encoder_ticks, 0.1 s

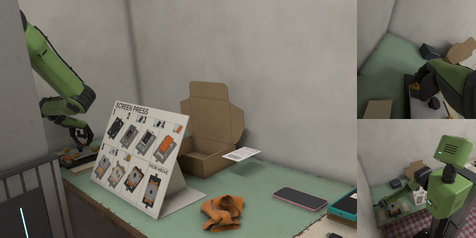R joints -10 36 94 -108 124, 273 -488 51, -4 -10 -99, -57 -81 10, 17, tips 15 32 124, 24 65 125, 6 64 125, -11 43 56. Torso joints 787. Base. Camera -1096 344 528, 66 -70 -26, -74 -66 -10
1929,2455,3117,824,3464,17,15,32,124,24,65,125,6,64,125,-11,43,56,787,0,0,2048

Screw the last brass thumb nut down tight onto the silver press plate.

1866,2483,3170,904,3392,3,15,34,123,24,63,124,6,62,124,-10,42,57,788,0,0,2048
